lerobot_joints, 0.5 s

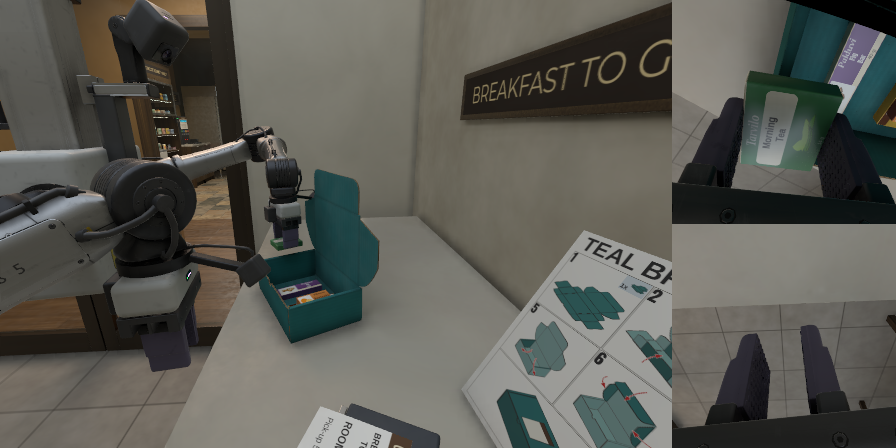R joints 136 96 -115 132 101 -108 39, 302 -439 172, 0 -1 -100, 0 -100 1, 26. L joints 107 19 -102 108 103 -79 106, 443 10 127, 0 1 -100, 34 -94 -1, 54. Torso joints 198. Base. Camera 428 -761 408, 18 94 -30, 98 -20 -2
{"right_j1.pos": 135.9, "right_j2.pos": 95.6, "right_j3.pos": -115.4, "right_j4.pos": 132.2, "right_j5.pos": 100.8, "right_j6.pos": -108.0, "right_j7.pos": 39.4, "right_grip.pos": 28, "left_j1.pos": 106.8, "left_j2.pos": 18.9, "left_j3.pos": -102.2, "left_j4.pos": 107.9, "left_j5.pos": 103.5, "left_j6.pos": -79.4, "left_j7.pos": 105.6, "left_grip.pos": 57, "t1.pos": 198.2, "forward.pos": 0.0, "left.pos": 0.0, "turn_left.pos": 0.0}

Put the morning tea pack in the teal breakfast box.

{"right_j1.pos": 135.9, "right_j2.pos": 95.6, "right_j3.pos": -115.4, "right_j4.pos": 132.3, "right_j5.pos": 100.9, "right_j6.pos": -107.9, "right_j7.pos": 39.5, "right_grip.pos": 28, "left_j1.pos": 99.8, "left_j2.pos": 8.3, "left_j3.pos": -105.4, "left_j4.pos": 96.2, "left_j5.pos": 98.2, "left_j6.pos": -75.5, "left_j7.pos": 101.5, "left_grip.pos": 47, "t1.pos": 198.0, "forward.pos": 0.0, "left.pos": 0.0, "turn_left.pos": 0.0}
